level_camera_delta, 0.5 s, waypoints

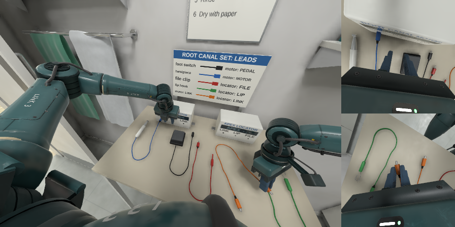R 317 424 144, 11 95 -28, -92 -1 -39, 12. L -8 414 453, 10 95 31, 95 1 -32, 30. Base. Camera 1352, 0 63 78, 100 0 0

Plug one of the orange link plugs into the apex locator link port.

R480500550501422499488 L574498440500500500500 B500500500
